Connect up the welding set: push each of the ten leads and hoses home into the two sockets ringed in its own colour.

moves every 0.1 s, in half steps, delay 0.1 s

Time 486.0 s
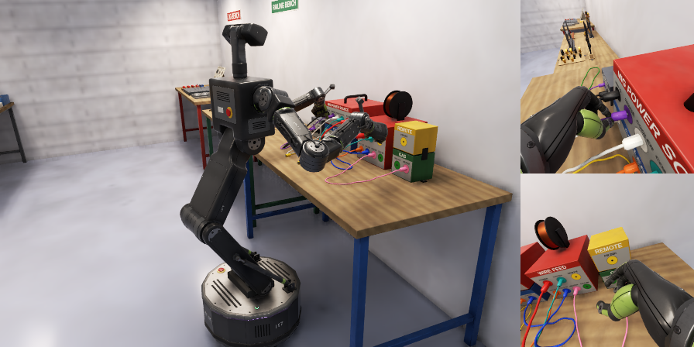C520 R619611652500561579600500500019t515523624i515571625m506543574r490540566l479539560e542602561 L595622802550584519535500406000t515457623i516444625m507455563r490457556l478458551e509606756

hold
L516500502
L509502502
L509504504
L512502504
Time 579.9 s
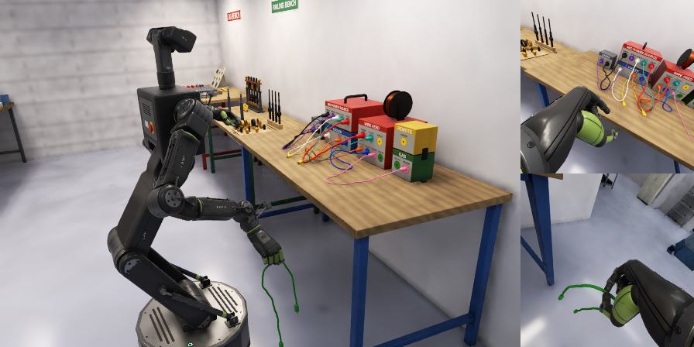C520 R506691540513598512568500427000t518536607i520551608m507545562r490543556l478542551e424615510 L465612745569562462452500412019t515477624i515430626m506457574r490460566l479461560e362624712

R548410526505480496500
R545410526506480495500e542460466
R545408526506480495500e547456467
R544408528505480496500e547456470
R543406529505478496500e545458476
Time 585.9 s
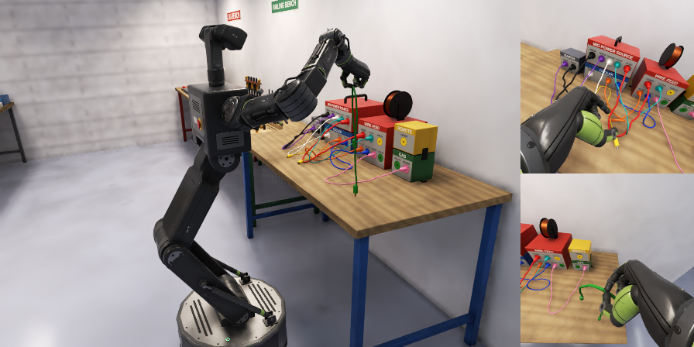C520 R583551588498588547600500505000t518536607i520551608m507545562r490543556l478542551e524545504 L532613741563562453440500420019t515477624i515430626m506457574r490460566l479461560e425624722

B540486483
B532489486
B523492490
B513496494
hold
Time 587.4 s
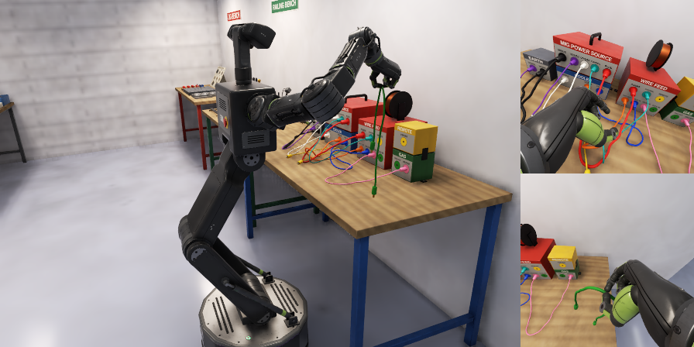C520 R603551580501588547600500499000t518536607i520551608m507545562r490543556l478542551e539545500 L562612735560562449435500424019t515477624i515430626m506457574r490460566l479461560e455624725

hold
hold
hold
hold
hold
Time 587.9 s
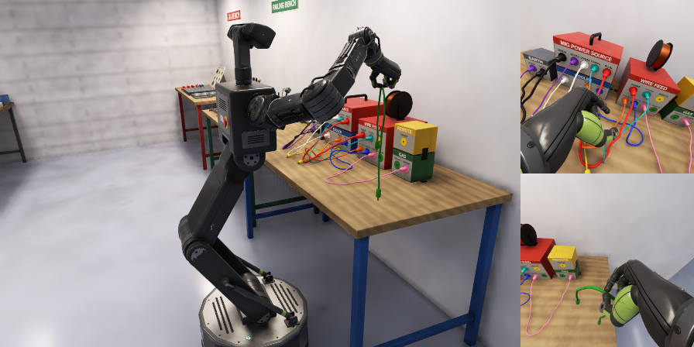C520 R603551580501588547600500499000t518536607i520551608m507545562r490543556l478542551e539545500 L562613735560562449435500424019t515477624i515430626m506457574r490460566l479461560e455624725

hold
hold
hold
hold
hold
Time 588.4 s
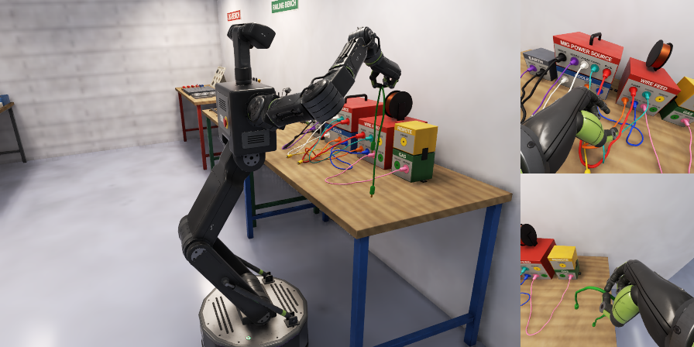C520 R603551580501588547600500499000t518536607i520551608m507545562r490543556l478542551e539545500 L562613735560562449435500424019t515477624i515430626m506457574r490460566l479461560e455624725

hold
hold
hold
hold
hold
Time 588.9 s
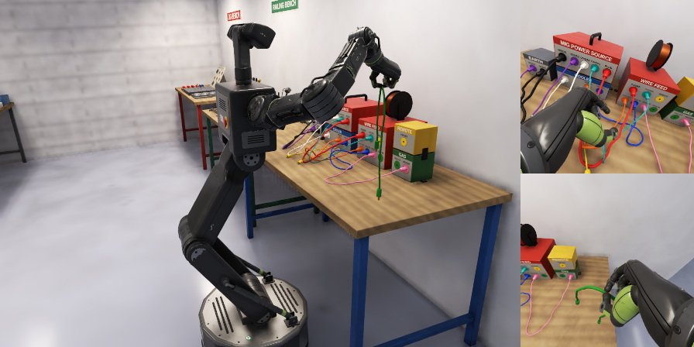C520 R603551580501588547600500499000t518536607i520551608m507545562r490543556l478542551e539545500 L562612735560562449435500424019t515477624i515430626m506457574r490460566l479461560e455624725

hold
hold
hold
hold
hold
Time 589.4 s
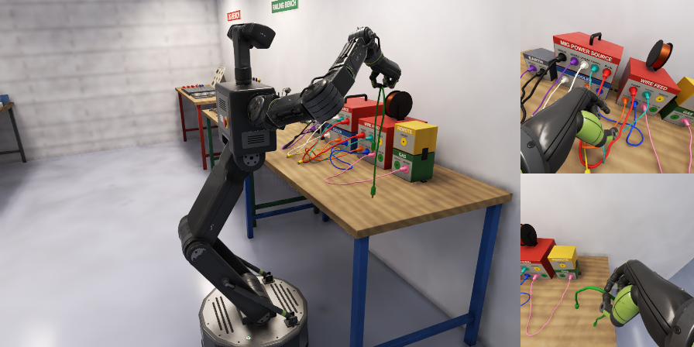C520 R603551580501588547600500499000t518536607i520551608m507545562r490543556l478542551e539545500 L562612735560562449435500424019t515477624i515430626m506457574r490460566l479461560e455624725

hold
hold
hold
hold
hold
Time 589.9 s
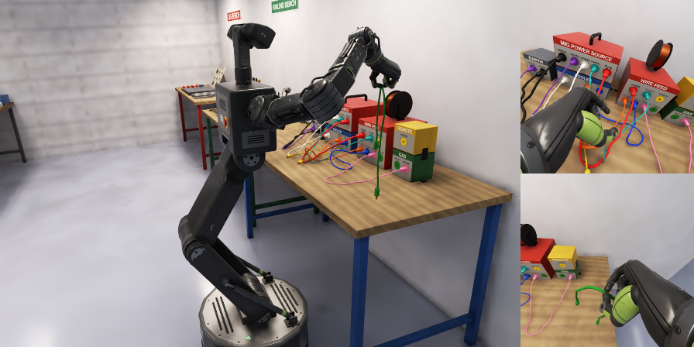C520 R603551580501588547600500499000t518536607i520551608m507545562r490543556l478542551e539545500 L562612735560562449435500424019t515477624i515430626m506457574r490460566l479461560e455624725

hold
hold
hold
hold
hold
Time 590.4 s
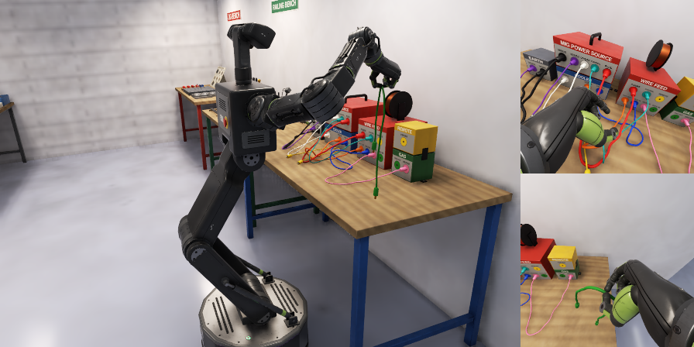C520 R603551580501588547600500499000t518536607i520551608m507545562r490543556l478542551e539545500 L562612735560562449435500424019t515477624i515430626m506457574r490460566l479461560e455624725

hold
hold
hold
hold
hold
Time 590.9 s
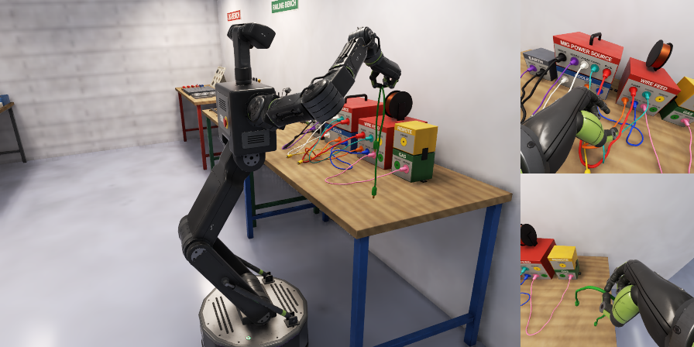C520 R603551580501588547600500499000t518536607i520551608m507545562r490543556l478542551e539545500 L562612735560562449435500424019t515477624i515430626m506457574r490460566l479461560e455624725

hold
hold
hold
hold
hold
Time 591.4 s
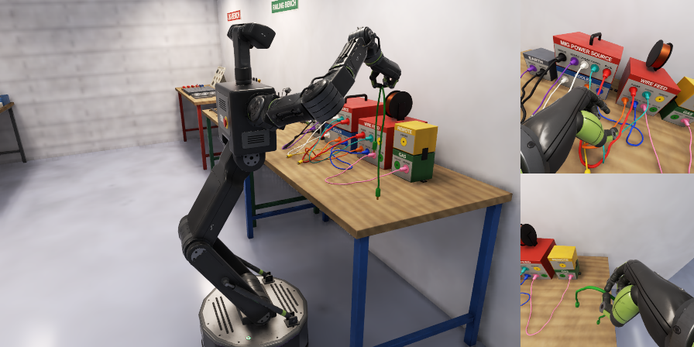C520 R603551580501588547600500499000t518536607i520551608m507545562r490543556l478542551e539545500 L562612735560562449435500424019t515477624i515430626m506457574r490460566l479461560e455624725

hold
hold
hold
hold
hold
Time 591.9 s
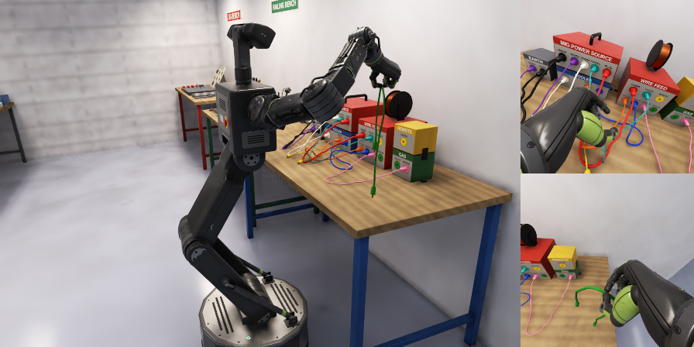C520 R603551580501588547600500499000t518536607i520551608m507545562r490543556l478542551e539545500 L562612735560562449435500424019t515477624i515430626m506457574r490460566l479461560e455624725

hold
hold
hold
hold
hold
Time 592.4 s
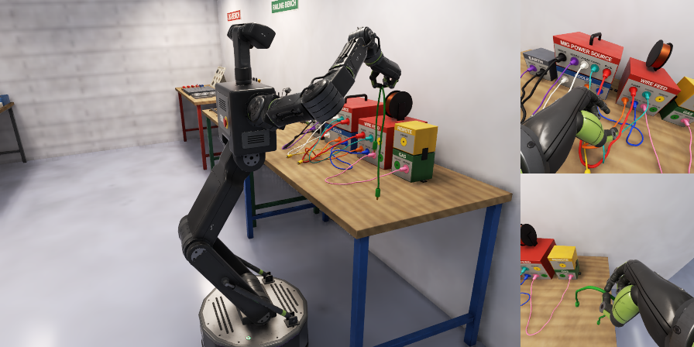C520 R603551580501588547600500499000t518536607i520551608m507545562r490543556l478542551e539545500 L562612735560562449435500424019t515477624i515430626m506457574r490460566l479461560e455624725

hold
hold
hold
hold
hold
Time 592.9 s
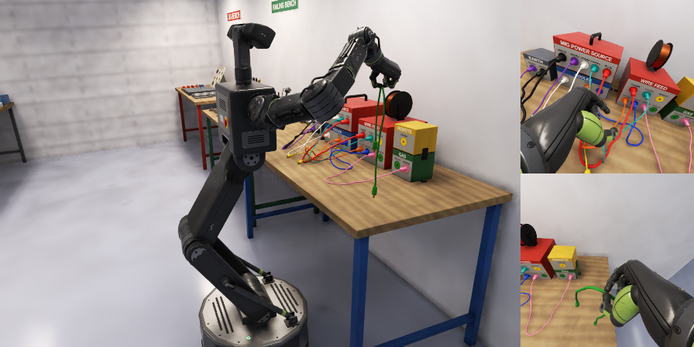C520 R603551580501588547600500499000t518536607i520551608m507545562r490543556l478542551e539545500 L562613735560562449435500424019t515477624i515430626m506457574r490460566l479461560e455624725

hold
hold
hold
hold
hold
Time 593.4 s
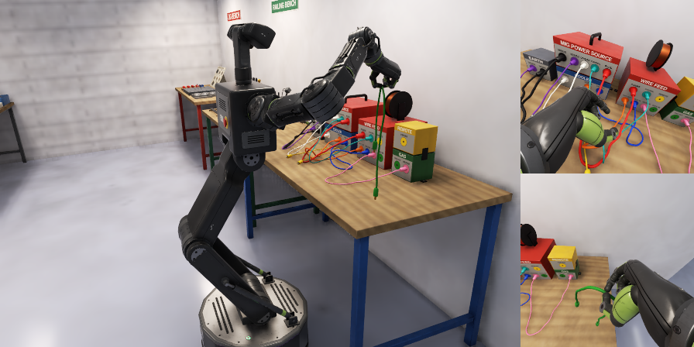C520 R603551580501588547600500499000t518536607i520551608m507545562r490543556l478542551e539545500 L562612735560562449435500424019t515477624i515430626m506457574r490460566l479461560e455624725

hold
hold
hold
hold
hold
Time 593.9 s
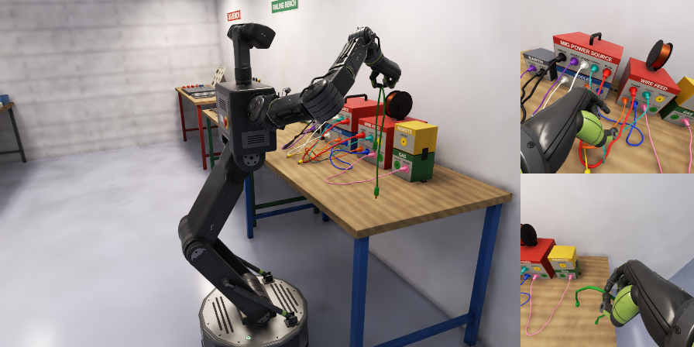C520 R603551580501588547600500499000t518536607i520551608m507545562r490543556l478542551e539545500 L562612735560562449435500424019t515477624i515430626m506457574r490460566l479461560e455624725

hold
hold
hold
hold
hold
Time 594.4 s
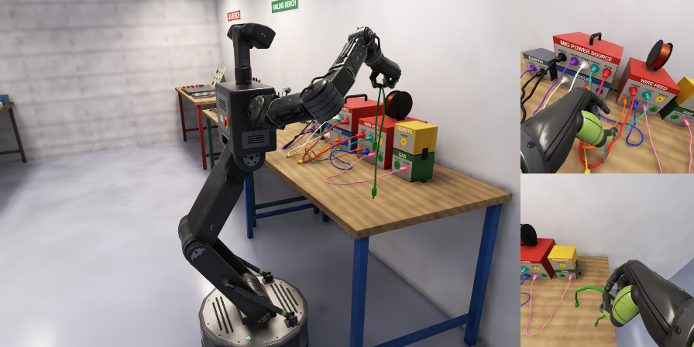C520 R603551580501588547600500499000t518536607i520551608m507545562r490543556l478542551e539545500 L562612735560562449435500424019t515477624i515430626m506457574r490460566l479461560e455624725

hold
hold
hold
hold
hold
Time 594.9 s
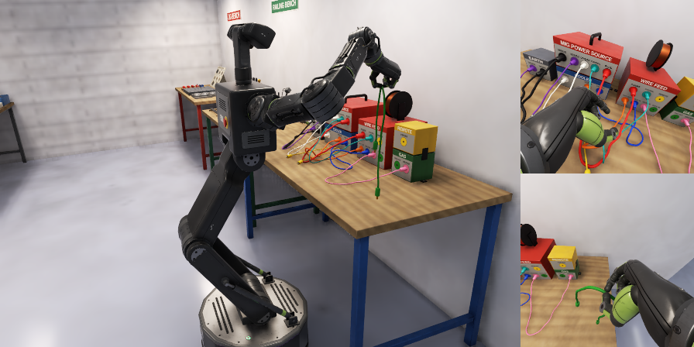C520 R603551580501588547600500499000t518536607i520551608m507545562r490543556l478542551e539545500 L562612735560562449435500424019t515477624i515430626m506457574r490460566l479461560e455624725

hold
hold
hold
hold
hold
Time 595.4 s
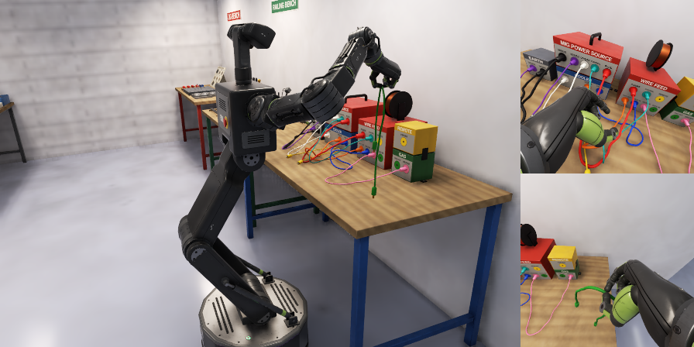C520 R603551580501588547600500499000t518536607i520551608m507545562r490543556l478542551e539545500 L562612735560562449435500424019t515477624i515430626m506457574r490460566l479461560e455624725

hold
hold
hold
hold
hold
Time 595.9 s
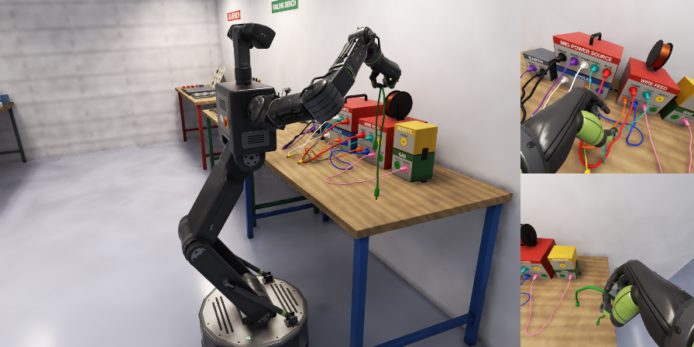C520 R603551580501588547600500499000t518536607i520551608m507545562r490543556l478542551e539545500 L562612735560562449435500424019t515477624i515430626m506457574r490460566l479461560e455624725

hold
hold
hold
hold
hold
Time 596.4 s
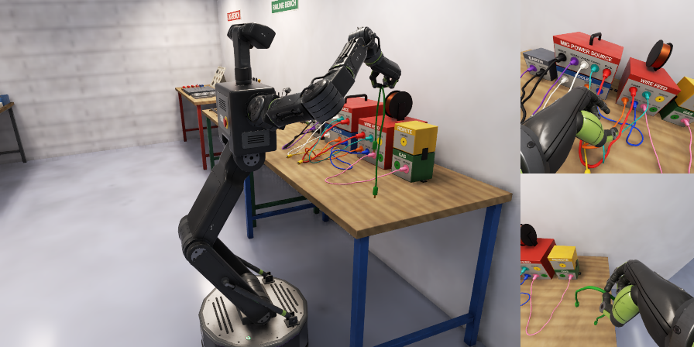C520 R603551580501588547600500499000t518536607i520551608m507545562r490543556l478542551e539545500 L562612735560562449435500424019t515477624i515430626m506457574r490460566l479461560e455624725

hold
hold
hold
hold
hold
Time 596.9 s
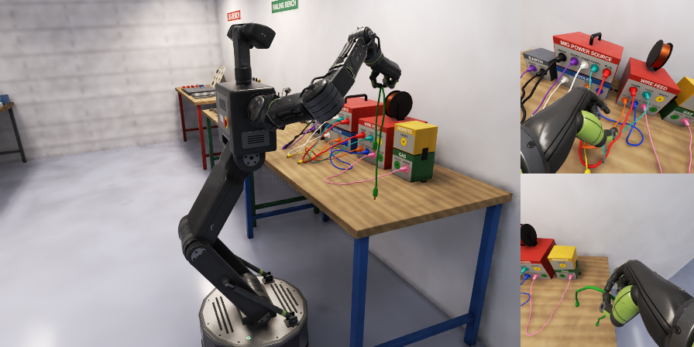C520 R603551580501588547600500499000t518536607i520551608m507545562r490543556l478542551e539545500 L562612735560562449435500424019t515477624i515430626m506457574r490460566l479461560e455624725

hold
hold
hold
hold
hold
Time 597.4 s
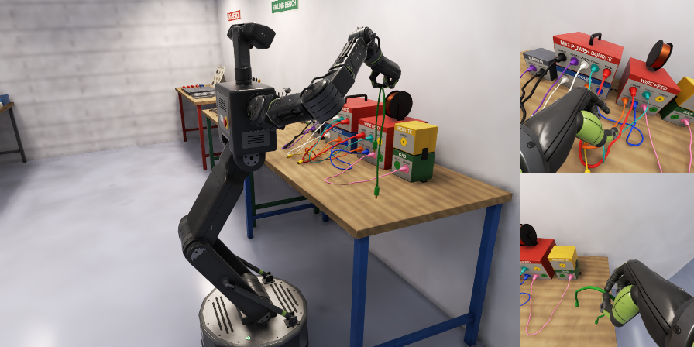C520 R603551580501588547600500499000t518536607i520551608m507545562r490543556l478542551e539545500 L562612735560562449435500424019t515477624i515430626m506457574r490460566l479461560e455624725

hold
hold
hold
hold
hold
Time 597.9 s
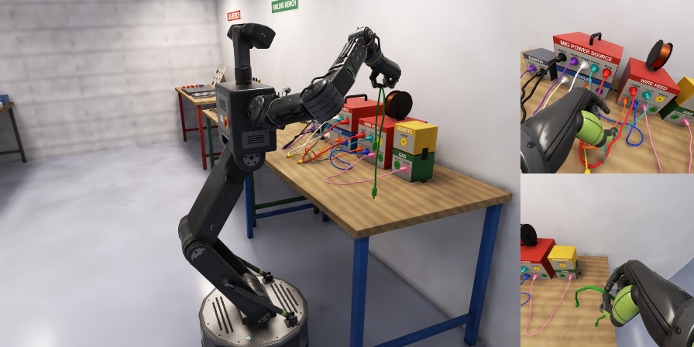C520 R603551580501588547600500499000t518536607i520551608m507545562r490543556l478542551e539545500 L562612735560562449435500424019t515477624i515430626m506457574r490460566l479461560e455624725

hold
hold
hold
hold
hold
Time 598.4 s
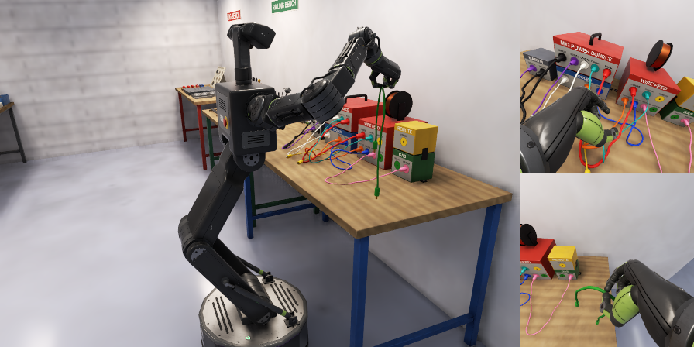C520 R603551580501588547600500499000t518536607i520551608m507545562r490543556l478542551e539545500 L562612735560562449435500424019t515477624i515430626m506457574r490460566l479461560e455624725

hold
hold
hold
hold
hold
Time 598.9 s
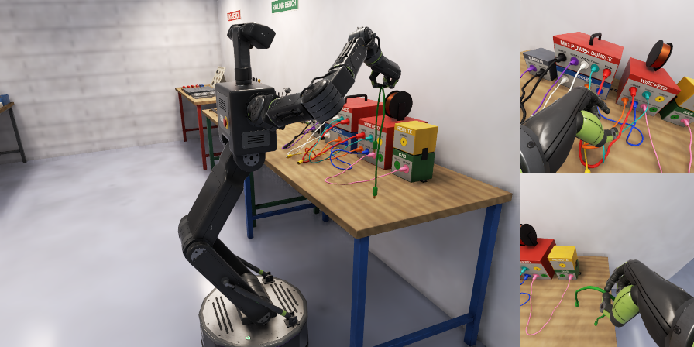C520 R603551580501588547600500499000t518536607i520551608m507545562r490543556l478542551e539545500 L562612735560562449435500424019t515477624i515430626m506457574r490460566l479461560e455624725

hold
hold
hold
hold
hold
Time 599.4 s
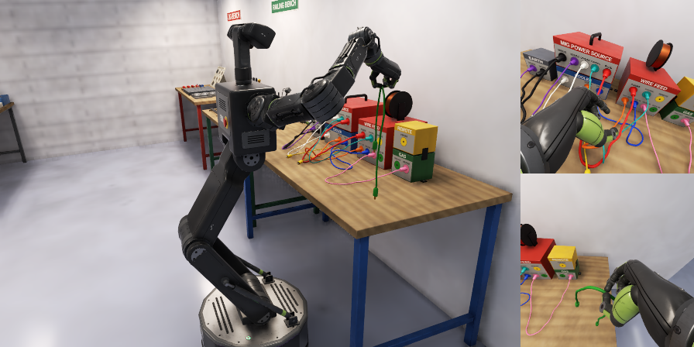C520 R603551580501588547600500499000t518536607i520551608m507545562r490543556l478542551e539545500 L562612735560562449435500424019t515477624i515430626m506457574r490460566l479461560e455624725

hold
hold
hold
hold
hold
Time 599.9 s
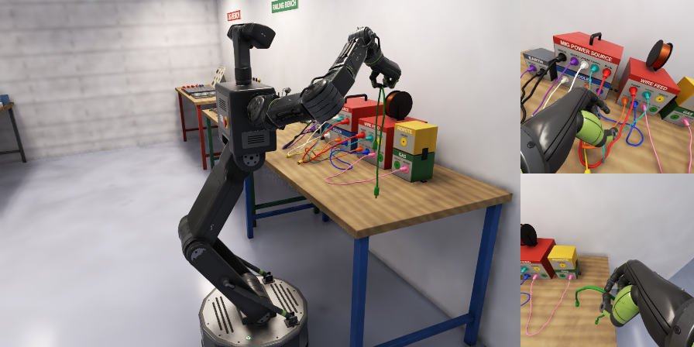C520 R603551580501588547600500499000t518536607i520551608m507545562r490543556l478542551e539545500 L562612735560562449435500424019t515477624i515430626m506457574r490460566l479461560e455624725

hold
hold
hold
hold
hold
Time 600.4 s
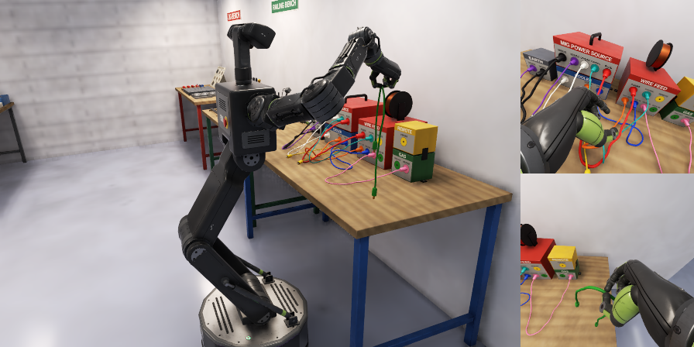C520 R603551580501588547600500499000t518536607i520551608m507545562r490543556l478542551e539545500 L562612735560562449435500424019t515477624i515430626m506457574r490460566l479461560e455624725

hold
hold
hold
hold
hold
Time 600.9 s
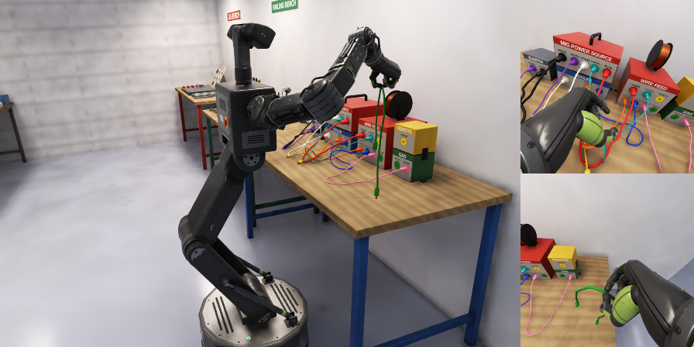C520 R603551580501588547600500499000t518536607i520551608m507545562r490543556l478542551e539545500 L562612735560562449435500424019t515477624i515430626m506457574r490460566l479461560e455624725

hold
hold
R499498502e490486500
Re483476500
Re481476499
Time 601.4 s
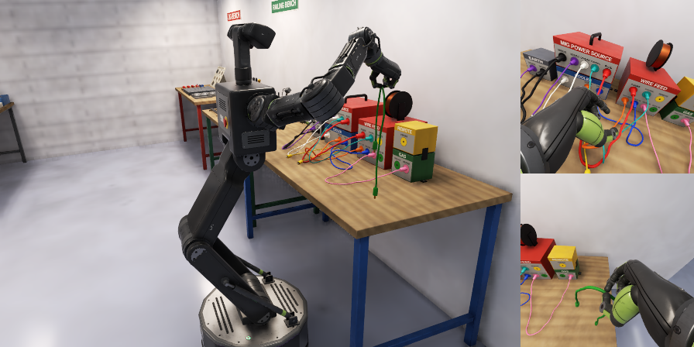C520 R603551580501588547600500499000t518536607i520551608m507545562r490543556l478542551e538544500 L562613735560562449435500424019t515477624i515430626m506457574r490460566l479461560e455624725

Re483476500
R497498500e482474501
R497498500500498500500e478470503
R496498502e476468505
Re475464507
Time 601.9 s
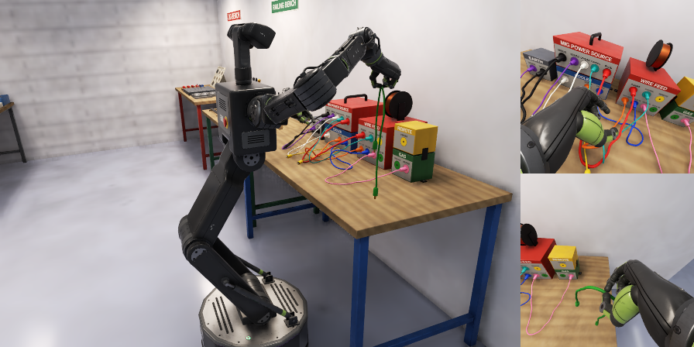C520 R603551580501588547600500499000t518536607i520551608m507545562r490543556l478542551e532537500 L562613735560562449435500424019t515477624i515430626m506457574r490460566l479461560e455624725

Re474462508
Re473462510
R497500500e478472509
R494504498e487490500
R489514494500502500500e492510491
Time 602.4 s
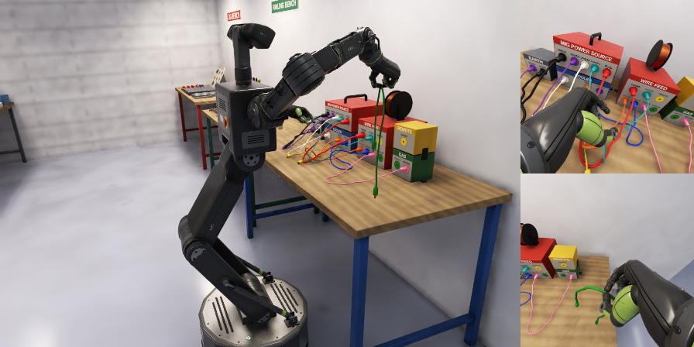C520 R602551580501588547600500499000t518536607i520551608m507545562r490543556l478542551e526528503 L562613736560562449435500424019t515477624i515430626m506457574r490460566l479461560e455624725

R483522490
R476534485500504500500
R470542480500506500500
R465552479500506500500
R466560482498506499500
